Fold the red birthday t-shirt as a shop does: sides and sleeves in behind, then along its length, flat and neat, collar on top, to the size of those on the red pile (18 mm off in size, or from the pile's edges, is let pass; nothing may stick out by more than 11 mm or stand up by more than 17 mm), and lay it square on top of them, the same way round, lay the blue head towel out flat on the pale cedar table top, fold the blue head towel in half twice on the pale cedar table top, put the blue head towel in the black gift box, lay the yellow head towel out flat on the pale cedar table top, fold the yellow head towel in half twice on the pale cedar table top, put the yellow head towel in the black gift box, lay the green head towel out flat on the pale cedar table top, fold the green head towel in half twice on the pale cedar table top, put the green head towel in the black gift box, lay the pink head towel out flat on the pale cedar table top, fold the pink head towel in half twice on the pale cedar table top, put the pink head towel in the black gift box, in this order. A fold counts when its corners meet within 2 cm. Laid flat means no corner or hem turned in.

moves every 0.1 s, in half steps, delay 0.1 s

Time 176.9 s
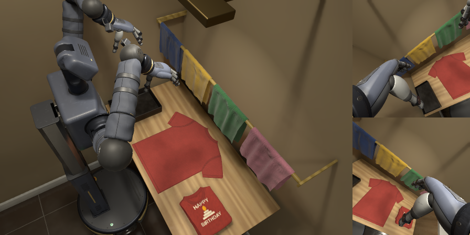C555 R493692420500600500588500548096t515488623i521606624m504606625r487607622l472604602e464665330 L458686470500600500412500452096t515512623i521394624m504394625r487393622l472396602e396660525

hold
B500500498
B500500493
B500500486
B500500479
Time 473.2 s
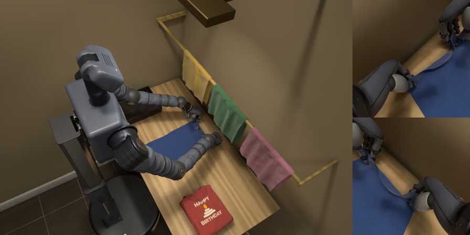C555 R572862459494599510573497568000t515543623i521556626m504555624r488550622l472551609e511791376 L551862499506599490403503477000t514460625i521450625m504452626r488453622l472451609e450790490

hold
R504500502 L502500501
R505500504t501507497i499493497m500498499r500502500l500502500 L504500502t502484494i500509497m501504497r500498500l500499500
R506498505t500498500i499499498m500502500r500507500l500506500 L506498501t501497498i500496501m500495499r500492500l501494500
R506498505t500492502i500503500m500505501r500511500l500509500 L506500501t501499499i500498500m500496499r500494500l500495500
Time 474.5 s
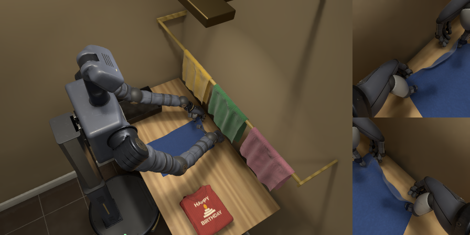C555 R576862462494599510573497568026t515526624i521567625m504567625r488568622l472570609e514788381 L555862500506599490403503477022t515472625i521435626m504434626r488434622l472432609e454787489

R507498503t500495500i500505500m500505500r500505500l500505500 L505498503t500507500i500493500m500493500r500493500l500493500
R506498505 L505500503
Lm500496500
L502500501
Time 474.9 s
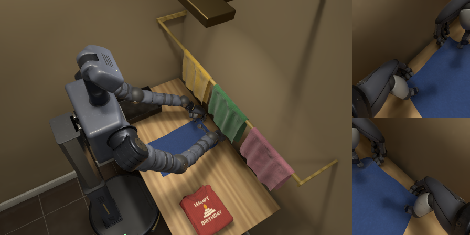C555 R577861462494599510573497568035t515522624i521572625m504572626r488573622l472574609e515787383 L556862500506599490403503477034t515478625i521428626m504428626r488428622l472426609e456786489

hold
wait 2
R504500502t500499500i500501500m500501500r500501500l500501500 L504498502t500501500m500499500r500499500
R509498504t500497500i500503500m500503500r500503500l500503500 L509498504t500503500i500498500m500498500r500498500l500498500
R513496506 L513496506m500498500r500498500
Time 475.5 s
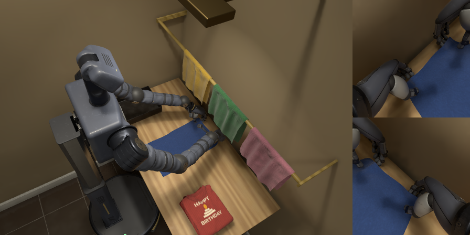C555 R577861463494599510573497568036t515521624i521573625m504573626r488573622l472575609e515786384 L556862500506599490403503477036t515479625i521428626m504427626r488427622l472425609e458785489

R513492506 L513492506
R509484504 L507484503r500499500
R504476502 L502476501
R500468500 L497468501
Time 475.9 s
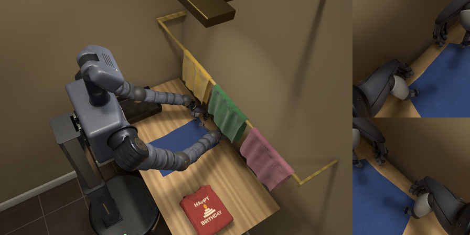C555 R580859464494599510573497568041t515519624i521575625m504575626r488576622l472577609e516785384 L559859501506599490403503477041t515481625i521426626m504426626r487425622l472423609e458784489

R496464498 L498464499
R495466497 L494466499
R492470494 L491472496
R487476494 L487476494
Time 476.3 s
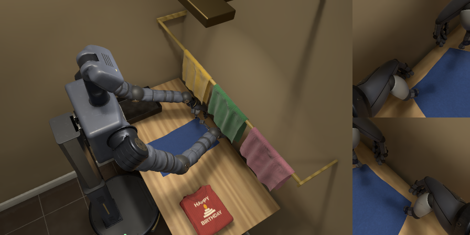C555 R579852463494599510573497568041t515519624i521575625m504575626r488576622l472577609e516787380 L558852501506599490403503477041t515481625i521426626m504426626r487425622l472423609e454786492

R485480491 L485480493
R487484494 L486486491
R491490496 L491490496
L495496497
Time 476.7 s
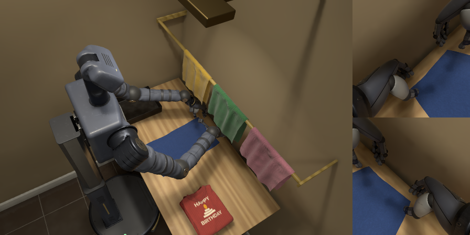C555 R576848462494599510573497568041t515519624i521575625m504575626r488576622l472577609e515789376 L555849500506599490403503477041t515481625i521426626m504425626r487425622l472423609e450788493

hold
R500500500
hold
L500498500
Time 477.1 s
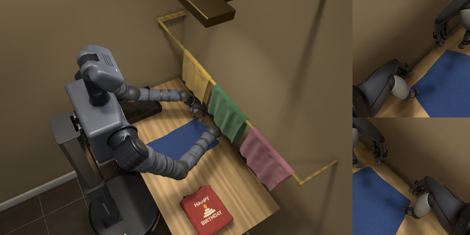C555 R576848462494599510573497568041t515519624i521575625m504575626r488576622l472577609e515789376 L555848499506599490403503477041t515481625i521426626m504425626r487425622l472423609e450788493

hold
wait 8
R500504500 L497504501500498500500
R499510502t500501500i500499500m500499500r500499500l500499500 L496510503498496499500t500499500r500501500
R499516502 L494516504498494499500
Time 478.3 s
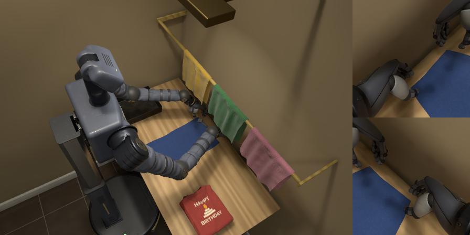C555 R576848462494599510573497568041t515519624i521575625m504575626r488576622l472577609e515789376 L554849500506599490403503476041t515481625i521426626m504425626r487425622l472423609e449789492

R499522502500502500500r500498500 L491522505499492502500t500498500i500501500m500501500l501501500
R501530503t501506499i500497499m500498499l500499500 L491528505499490502500r500501500
R501534503500502500500t501500500i500499500m500499500r500498500l500498500 L491532505500488500500t500498500i500502500r500502500l500502500
R502534501500502500500t500504500i500498500m500498500 L493536506500488500500m500501500
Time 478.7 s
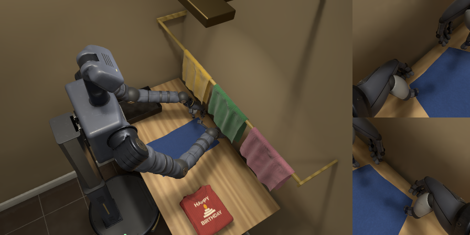C555 R576853462494599510574497568038t515521624i521574625m504574625r488574622l472576609e514789378 L553853501506599489404503471038t515480625i521426626m504426626r487426622l473424609e449790491

R500534500500502500500t500499500m500499500 L496534503500488500500r500501500l500501500
R500530500500502500500t500505500i500498500 L497530501500492500500
R498526499t500498500i500501500 L498526499500496500500
R500520500i500501500 L500518500
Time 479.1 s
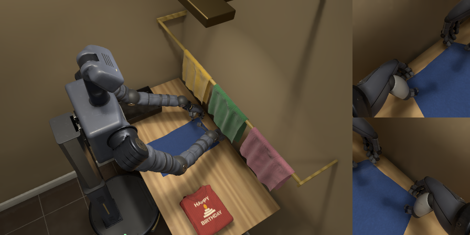C555 R576860462494599510575498566034t515523624i521572625m504572625r488573622l472575609e514788382 L552860501507599489407502464036t515479625i521428626m504427626r488427622l472425609e450790488

R500514500 L500512500
R500506500
L500502500
hold
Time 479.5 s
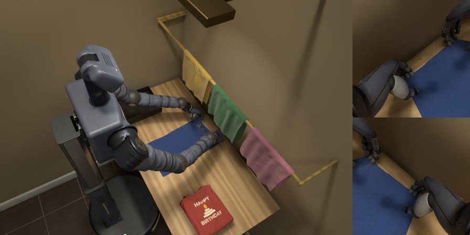C555 R576863462494599510575498566036t515521624i521573625m504572625r488573622l472575609e514788383 L552863501507599489407502463036t515479625i521428626m504427626r488427622l473425609e451790487

hold
hold
R500502500 L500502500
L500504500
R500502500
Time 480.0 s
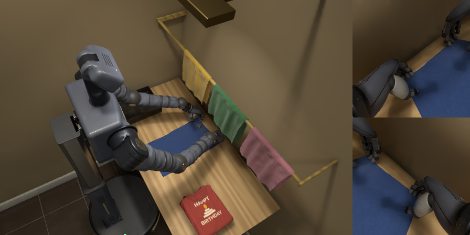C555 R576864462494599510575498566036t515521624i521573625m504572625r488573622l472575609e513787384 L552864501507599489407502463036t515479625i521428626m504427626r488427622l473425609e451790487

R500502500 L500502500
R500502500 L500504500
R500502500
R500504500 L498504499
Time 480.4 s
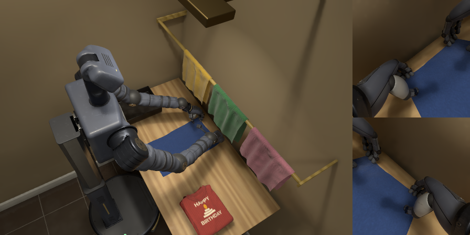C555 R576864462494599511575497566036t515521624i521573625m504572625r488573622l472575609e514787384 L552864501507599489407503463036t515479625i521428626m504427625r488427622l473425609e452790487

hold
Rm500501501
hold
Lm500501500
Lt501501499
Rt500503500i500497500m500499500r500498500l500498500 Lt501499500i500502500r500503500l500503500
R497506496t500506500r500494500l500494500 L498504499t501493499i500505499m500502499r500507500l500507500
Rt501512498i500494499m500497499 L496504498t501486498i500508498m500503499
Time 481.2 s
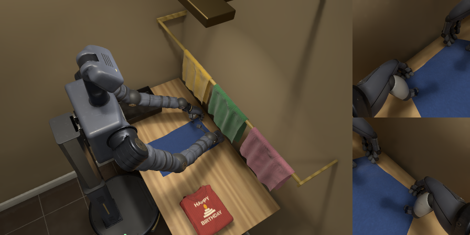C555 R576864462494599511575497566034t515522624i521571625m504571625r488572622l472574609e514787384 L552864501507599489407503463035t515478624i521429626m504428625r488429622l472427609e452790487

R495506496t501517496i500492498m500495499r500495500l501495500 L494504499t501482496i500509498m500505499
R495504496t501515496i500492498m500494499r500497500l501497500 L496504500t501486496i500507498r500502500l500502500
R495504496m500495500r500497500l500497500 L496504500t501491497i500505499m500505499r500503500l500503500
R495504496t500501500i500498500r500497500l500497500 L495504497t500495499i500504500m500504500r500503500l500504500
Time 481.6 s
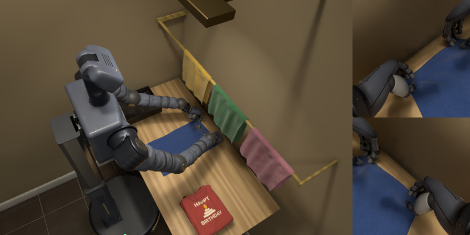C555 R575864462494599511575497566010t516539621i521563623m504566624r488566622l473567609e513788383 L551864501507599489407503463010t517461621i521439623m504432624r488434622l472432609e451790487

R495504496t499491504i500501502m500498502r500499500l500499500 L495504497i500503500m500503500r500503500
R495504496t499492503i500504501m500502501r500498500l500498500 L495506497t500497500i500503500m500503500r500503500l500503500
R495504496t499493503i500502501m500500501r500498500l500498500 L494506499t500497500i500503500m500504500r500503500l500503500
R495506496t500499500r500496500l500497500 L494506499t500497499i500503499r500503500
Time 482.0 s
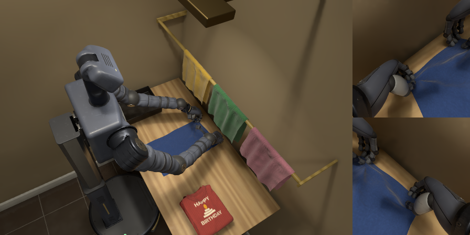C555 R575864461495599511575497566016t516533623i521564625m504565624r488563622l472565609e513789382 L551864501507599490407503463003t517457620i521442623m504436624r488438621l472437609e450791487

R495506496t500507499i500496500m500498500 L495506497t500496499i500504499m500504500r500503500l500503500
R495506496t501513496i500493498m500497499 L495508497
R495506496t501513496i500493498m500497499l500499500 L493508497r500502500
R495506496t501510497i500494499m500497500r500499500l500498500 L493508497t499496499i499504499m500503500r500502500l500501500
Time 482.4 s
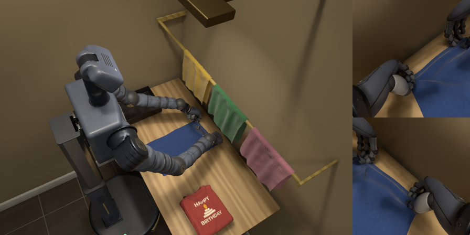C555 R574864461495599511575497566002t516543621i521559623m504562623r488560621l472562609e512790381 L550864500508599490407503463000t517456620i521443624m504439624r488442621l472440609e448792487

R495504496t500505498 L492508498t499495499i499505499l500501500
R496506494m500498500r500499500l500498500 L492508498l500502500
Rt500505499i499495499m500497500r500498500l500498500 Lt500494498i500506498m500504499r500501500
Lr500502500l500502500
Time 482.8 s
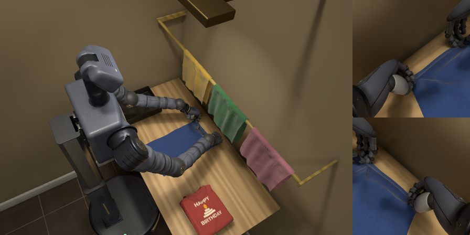C555 R573864460495599511575497566000t516544621i521558624m504560624r488558621l472560609e511790380 L549864500508599490407503463000t517456621i520443624m504440624r488443621l472442609e447792487

R499508497t501506498r500498500 Lm500504499
Rt501506498i500493498m500497500r500498500l500498500 Lt500494498
Rt501507498
Li500507498
Rm500497499r500499500l500499500 Lt500493497r500501500l500501500
Rt500507497i499492497r500499500l500498500
Rm500496499r500499500 Lm500504499
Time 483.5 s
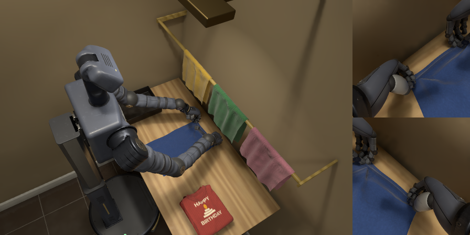C555 R573864460495599511575497566000t516545621i521558625m504558624r488555621l472557609e511790380 L549864500508599489407503463000t517456621i521444624m504441624r488446621l472444609e447792487

hold
Rm500497499
R502508496t500503499i500494499m500498500r500501500l500502500 L499508502t499497499i499504499m500503499r500499500l500499500
R503506499t499494502i500499500m500502501r500505500l500506500 Lt498505502i500499500m500499500r500495500l500495500
R503506499t499488503i500503500m500504501r500507500l500507500 L502506501t498511503i500495501m500498501r500493500l500493500
R504506500t499487503i500505500m500505501r500507500l500507500 L503506504t498513503i500493501m500495501r500492500l501492500
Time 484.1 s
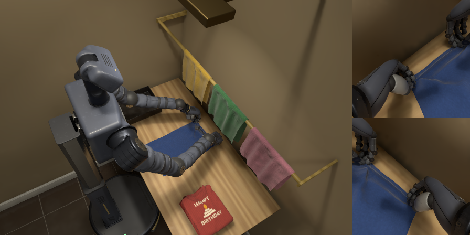C555 R573864461494599511575497566000t516542622i521557625m504557624r488557621l472559609e511790380 L549864500508599489407503463001t517458622i521443625m504441624r488443621l472441609e448792487

R505504503t499488502i500507501m500507502r500506500l500505500 L505506504t498513502i500494501m500495501r500494500
R505504503m500508502l500504500 L504504502t498512501i500496500m500493501r500496500l500496500
Rt499491500i500503500m499509501r500504500l501504500 L504504502t498512501i500497500m500493501r500497500l500497500
R503504504t500492500i500502500m499509501 Lt498511501i500497500m500493501r500497500l500497500
